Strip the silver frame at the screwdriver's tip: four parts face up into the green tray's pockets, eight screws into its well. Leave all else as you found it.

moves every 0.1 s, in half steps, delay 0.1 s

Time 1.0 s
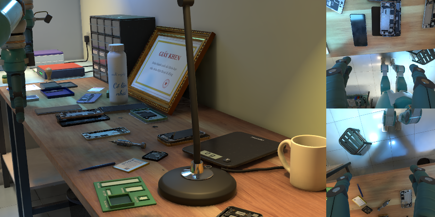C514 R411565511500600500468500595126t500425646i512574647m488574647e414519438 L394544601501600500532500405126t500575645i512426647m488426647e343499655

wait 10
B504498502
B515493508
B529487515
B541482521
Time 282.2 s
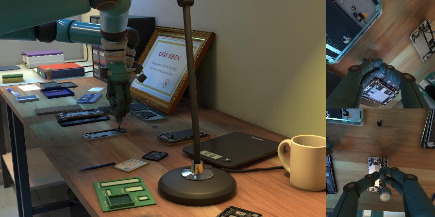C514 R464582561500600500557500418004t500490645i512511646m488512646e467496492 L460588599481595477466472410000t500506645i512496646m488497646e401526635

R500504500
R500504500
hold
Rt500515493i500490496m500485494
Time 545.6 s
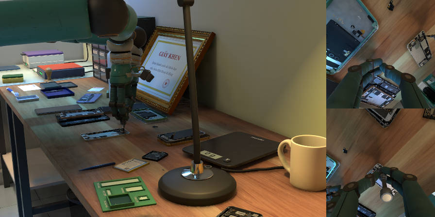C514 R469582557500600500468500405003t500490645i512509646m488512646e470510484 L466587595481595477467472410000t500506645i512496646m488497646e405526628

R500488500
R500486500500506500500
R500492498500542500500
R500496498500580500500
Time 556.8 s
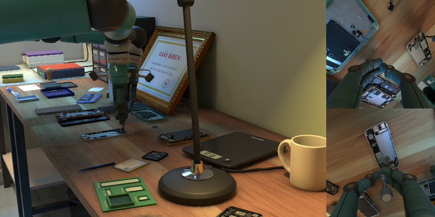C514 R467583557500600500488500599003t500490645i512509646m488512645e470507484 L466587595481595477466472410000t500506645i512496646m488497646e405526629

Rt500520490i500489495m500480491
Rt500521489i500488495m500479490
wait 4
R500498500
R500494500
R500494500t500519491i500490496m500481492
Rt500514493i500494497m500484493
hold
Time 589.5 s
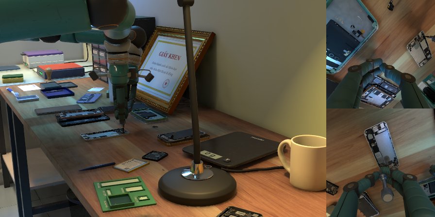C514 R467583557500600500488500599003t500491645i512509646m488512645e470506485 L466587595481595477466472410000t500506645i512496646m488497646e405526628

R502506498500470500500
R502504498498438500500
R502504498498414500500e500504502
R502506498500398500500
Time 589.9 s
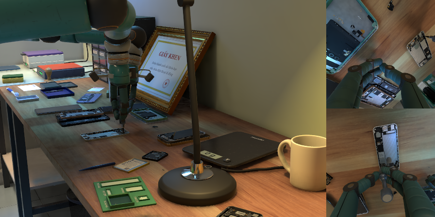C514 R467583557500600500459500591003t500491645i512509646m488512645e470506484 L466587595481595477467472410000t500506645i512496646m488497646e405526628

R504504497500392500500
R504504497498390500500e500502502
R502506500498390500500
R502504502498390500500
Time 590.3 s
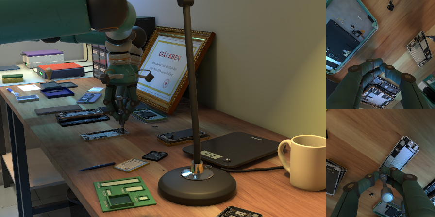C514 R468583557500600500403500525003t500491645i512509646m488512645e470507484 L466587595481595477466472410000t500506645i512496646m488497646e405526628

R504504501498390500500e500506502
R504506501500390500500
R502506502500390500500
R500504502498390500500e500504502
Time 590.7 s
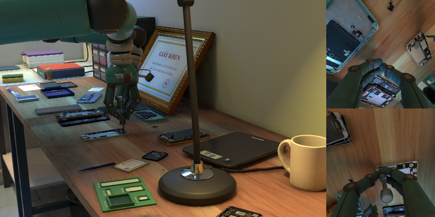C514 R469583557500600500415500447003t500491645i512509646m488512645e470508484 L466587595481595477467472410000t500506645i512496646m488497646e405526628

R501506504498390500500
R501506504498398500500
R500504500500434500500e500500500
hold
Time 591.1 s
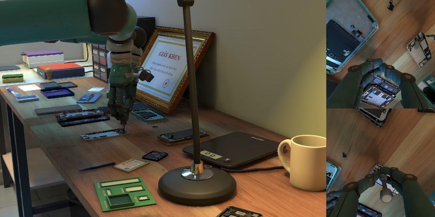C514 R469583558500600500466500406003t500491645i512509646m488512645e470509485 L466587595481595477466472410000t500506645i512496646m488497646e405526628

hold
hold
hold
hold
hold
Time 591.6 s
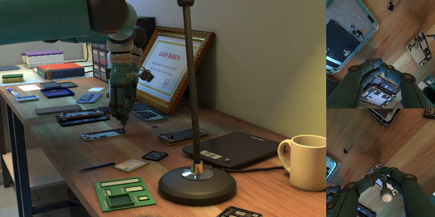C514 R469583557500600500468500405003t500491645i512509646m488512645e470508484 L466587595481595477467472410000t500506645i512496646m488497646e405526628

hold
hold
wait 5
R498502500
R498500500
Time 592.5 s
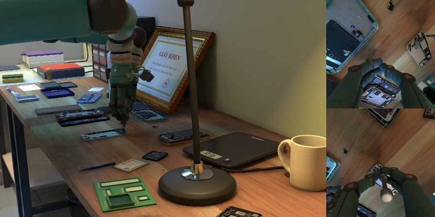C514 R469583557500600500468500405003t500490645i512509646m488512645e470508484 L466587595481595477466472410000t500506645i512496646m488497646e405526628

hold
R500500500t500516492i500493497m500483493
Rt500515493m500484493
R500504500
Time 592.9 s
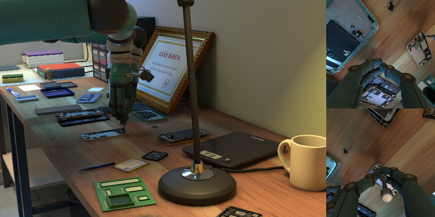C514 R469583558500600500468500405004t500490645i512510646m488513646e470508484 L466587595481595477466472410000t500506645i512496646m488497646e405526628

hold
R500506500t500516492
Rt500518491i500491496m500482492
Rt500520489i500489495m500480491
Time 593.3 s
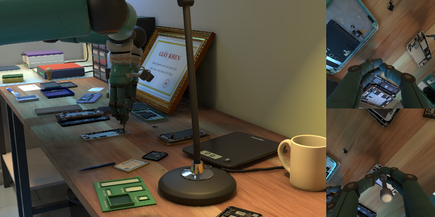C514 R469583558500600500468500405004t500490645i512510646m488513645e470508485 L466587595481595477466472410000t500506645i512496646m488497646e405526628

Rt500521488i500488495m500479490
Rt500521489
hold
hold
hold
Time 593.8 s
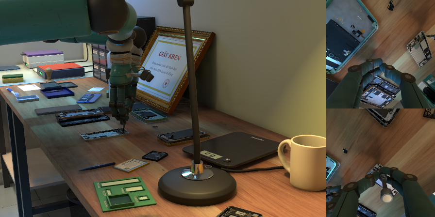C514 R469583558500600500468500405003t500491645i512509646m488513645e470508485 L466587595481595477467472410000t500506645i512496646m488497646e405526628

hold
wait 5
R500502500
R500498500
hold
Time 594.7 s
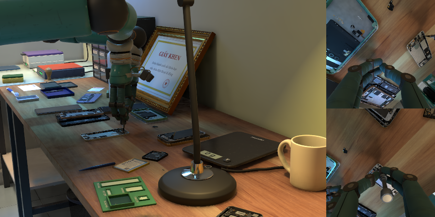C514 R469583558500600500468500405003t500491645i512509646m488513645e470508485 L466587595481595477467472410000t500506645i512496646m488497646e405526628

Rt500515492i500493497m500483492
R500502500t500514493m500484493
hold
R500504500
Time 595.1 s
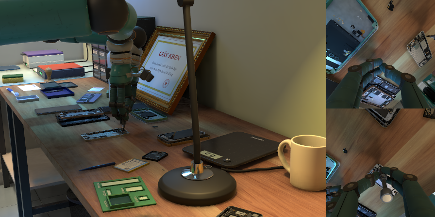C514 R469583558500600500468500405004t500490645i512510646m488513645e470508485 L466587595481595477466472410000t500506645i512496646m488497646e405526628

R500506500
Rt500516493m500483493
Rt500518491i500491497m500482492
Rt500520490i500489496m500480491
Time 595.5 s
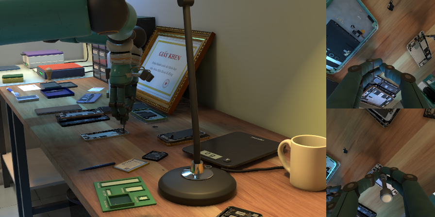C514 R469583558500600500468500405004t500490645i512510646m488513645e470508485 L466587595481595477467472410000t500506645i512496646m488497646e405526628

Rt500521489i500488495m500479490
hold
hold
hold
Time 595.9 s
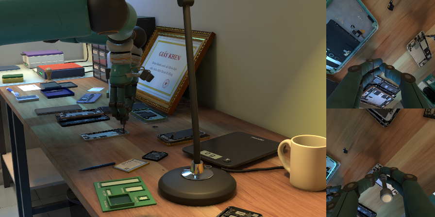C514 R469583558500600500468500405003t500491645i512509646m488512645e470508485 L466587595481595477467472410000t500506645i512496646m488497646e405526628

hold
hold
hold
hold
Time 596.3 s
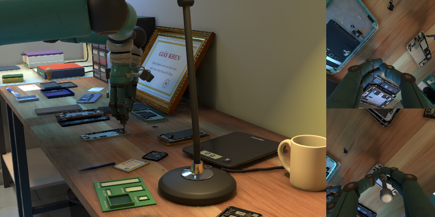C514 R469583558500600500468500405003t500491645i512509646m488512645e470508485 L466587595481595477466472410000t500506645i512496646m488497646e405526628

hold
hold
hold
R498502498
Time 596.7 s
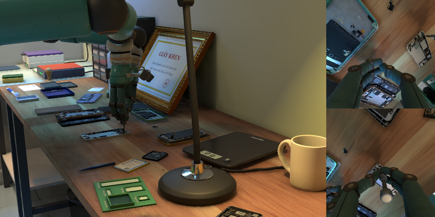C514 R469583558500600500468500405003t500491645i512509646m488512645e470508485 L466587595481595477466472410000t500506645i512496646m488497646e405526628

R498498498
hold
Rt500516492i500493497m500483492
Rt500514493i500494498m500484493
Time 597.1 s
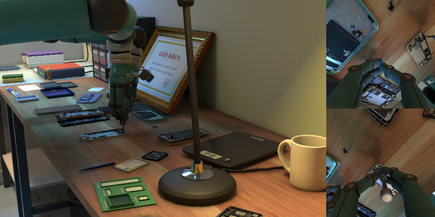C514 R468583558500600500468500405004t500490645i512509646m488513645e470508484 L466587595481595477467472410000t500506645i512496646m488497646e405526628

R500502500
R500504500
R500504500
Rt500516493i500492497m500483493
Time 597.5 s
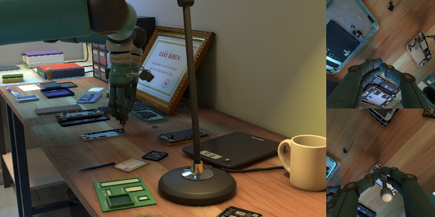C514 R468583558500600500468500405004t500490645i512510646m488513645e470508484 L466587595481595477466472410000t500506645i512496646m488497646e405526628

R500504500t500518491i500490496m500482492
Rt500520490i500489495m500480491
Rt500521489i500488495m500479490
hold
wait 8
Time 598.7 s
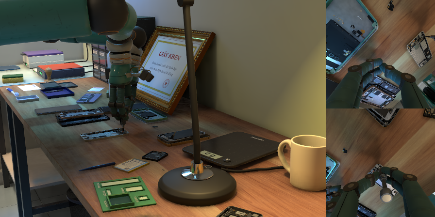C514 R468583558500600500468500405003t500491645i512509646m488512645e470508485 L466587595481595477466472410000t500506645i512496646m488497646e405526628

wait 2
R500502500
R500500500
R500498500
R500496500t500519490i500490496m500481491
R500492500t500514493i500494497m500484493
R500488500
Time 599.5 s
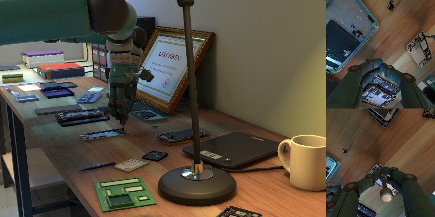C514 R468583558500600500468500405003t500490645i512509646m488513645e470508485 L466587595481595477467472410000t500506645i512496646m488497646e405526628

R500486500500506500500
R500492498500542500500
R500496498500580500500e500494498
R500500498500598500500
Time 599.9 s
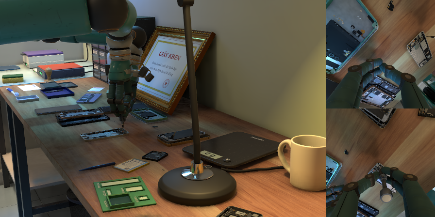C514 R468580557500600500449500414004t500490645i512510646m488513645e470507484 L466587595481595477466472410000t500506645i512496646m488497646e405526629

R500500498500602500500t500517492i500491497m500482493e500494498
R499500496500604500500t500519490i500490496m500481491
R500500498500604500500t500521489i500488495m500479490e499494496
R498500498500602500500
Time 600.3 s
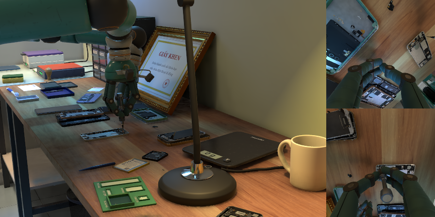C514 R468580557500600500407500463004t500490645i512510646m488513646e470506484 L466587595481595477466472410000t500506645i512496646m488497646e405526629

R498500498502602500500e498488502
R496500499502602500500
R498498500500604500500
R498500500500604502500
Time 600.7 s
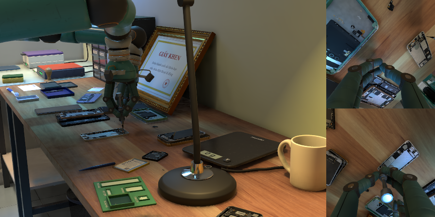C514 R468580557501600500407501537003t500491645i512509646m488513646e470504484 L466587595481595477467472410000t500506645i512496646m488497646e405526629

R498500500502602500500e499492504
R496500501502602500500
R496498503500604500500
R498500502500604502500
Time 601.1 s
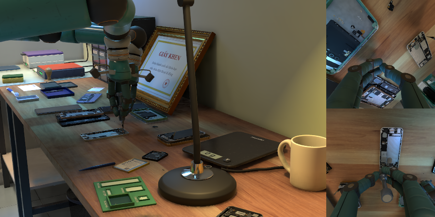C514 R467580557500600500467500594003t500491645i512509646m488513646e469504484 L466587595481595477466472410000t500506645i512496646m488497646e405526629

R501500504500596500500e499492504
R500500502500560500500
R498500500500522500500
R498500498500504500500t500518491i500490496m500481491
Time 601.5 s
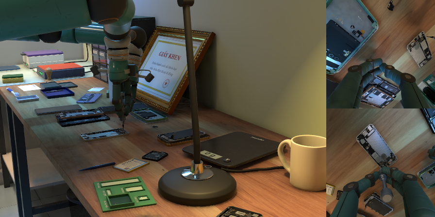C514 R467580557500600500521500598003t500491645i512509646m488513646e469503485 L466587595481595477466472410000t500506645i512496646m488497646e405526629

R500500500t500514493i500493497m500484493
hold
hold
hold
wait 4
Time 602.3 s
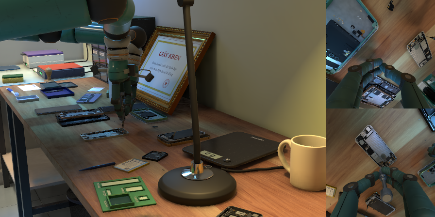C514 R467580557500600500522500598004t500490645i512510646m488513646e469503485 L466587595481595477467472410000t500506645i512496646m488497646e405526629

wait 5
R500500500500544500500
R500500502502588500500
R501500504502604500500t500516492m500483492e499494504
R501500504500604500500t500518491i500491496m500481491
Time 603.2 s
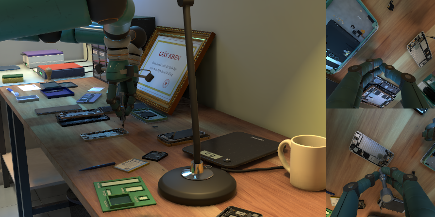C514 R467580558500600500559500581004t500490645i512510646m488513646e469503485 L466587595481595477467472410000t500506645i512496646m488497646e405526629

R501500504500606500500t500520489i500489495m500479490
R501500504502606500500t500521489i500488495e499494504
R502498502502606500500
R504498501500606500500e497486507
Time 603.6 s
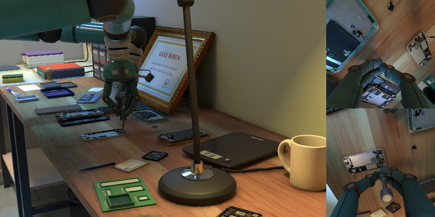C514 R467580558500600500600500507003t500491645i512509646m488513646e469501486 L466587595481595477467472410000t500506645i512496646m488497646e405526628

R504500501500606500500
R504498501502606500500
R502502500502606500500
R504502499500598500500e498488500
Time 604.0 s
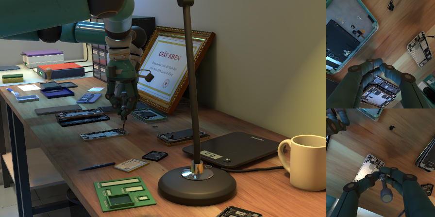C514 R468580558500600500576500435003t500491645i512509646m488513646e469500487 L466587595481595477467472410000t500506645i512496646m488497646e405526628

R502504500500562500500
R500508500500524500500
R498508500t500518491i500490496m500480491
R500510500t500514494i500494498m500483493
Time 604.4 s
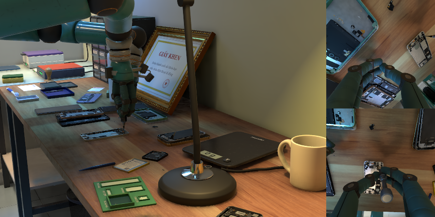C514 R468582558500600500554500416003t500491645i512509646m488513646e468499488 L466587595481595477466472410000t500506645i512496646m488497646e405526629

R500508500
R500506500t500514493
Rt500515493
R500504500
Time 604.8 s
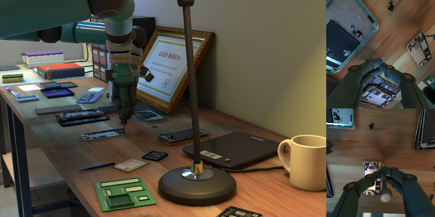C514 R468583558500600500555500416004t500490645i512510646m488513646e469500488 L466587595481595477466472410000t500506645i512496646m488497646e405526629

hold
Rt500516492i500492497m500483492
Rt500518491i500490496m500481491
Rt500520489i500489495m500479490
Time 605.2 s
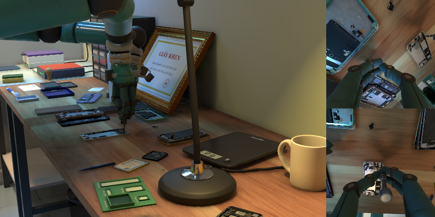C514 R468583558500600500555500416004t500490645i512510646m488512646e469500488 L466587595481595477467472410000t500506645i512496646m488497646e405526629

Rt500521489i500488495
hold
hold
hold
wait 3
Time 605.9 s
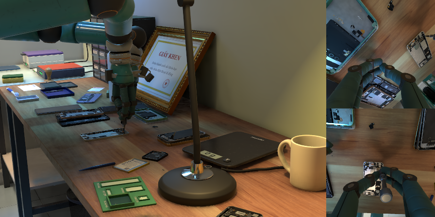C514 R468583558500600500555500416003t500491645i512509646m488512646e469500488 L466587595481595477466472410000t500506645i512496646m488497646e405526629

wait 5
R500498498
R500494498
R500494500t500518490i500490496m500481491
Rt500514493i500494498m500484493
